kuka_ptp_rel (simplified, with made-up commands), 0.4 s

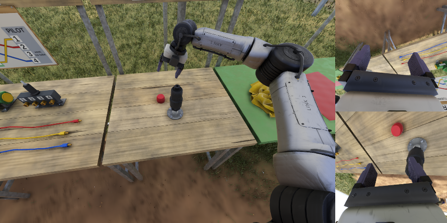R joints 107 56 -101 83 -73 76 69, 610 -368 242, 23 27 -94, -65 -68 -35, 78. L joints 3 124 13 108 127 -90 137, 380 441 385, 5 -2 -100, 90 43 4, 94. Torso joints 299. Base. Head -39 53. Camera 218 -47 590, 47 -38 -79, -63 -78 0

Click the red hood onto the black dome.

R: PTP_REL {A1 -5.46, A2 -0.13, A3 1.99, A4 -4.07, A5 2.69, A6 -8.74, A7 -28.19}
L: PTP_REL {A1 0.02, A2 0.03, A3 0.02, A4 -0.05, A5 0.05, A6 -0.07, A7 -0.03}
